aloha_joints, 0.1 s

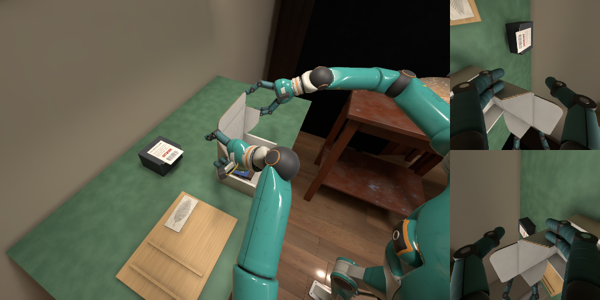R joints 100 78 -62 100 -113 40 37, 707 -199 211, 79 37 -49, -46 -17 -87, 67, tips 0 -43 146, 12 41 146, -12 42 146. L joints 91 50 -40 109 -147 82 58, 674 88 206, 85 -16 -50, 50 -5 87, 68, tips 0 43 146, 12 -41 147, -12 -43 147. Torso joints 385. Base. Camera 421 409 641, 38 -57 -73, -81 -58 2
[1.593, 0.865, -0.706, 1.894, -2.564, 1.427, 1.004, 0.54, 0.000, 0.043, 0.146, 0.012, -0.041, 0.147, -0.012, -0.043, 0.147, 1.750, 1.360, -1.076, 1.745, -1.973, 0.702, 0.640, 0.53, 0.000, -0.043, 0.146, 0.012, 0.041, 0.146, -0.012, 0.042, 0.146, 0.385, 0.000, 0.000, 0.000]

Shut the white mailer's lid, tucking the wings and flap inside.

[1.553, 0.872, -0.638, 1.868, -2.443, 1.317, 0.969, 0.53, 0.000, 0.044, 0.146, 0.012, -0.042, 0.147, -0.012, -0.040, 0.147, 1.738, 1.351, -1.057, 1.659, -1.658, 0.653, 0.392, 0.53, 0.000, -0.043, 0.146, 0.012, 0.041, 0.146, -0.012, 0.040, 0.147, 0.385, 0.000, 0.000, 0.000]
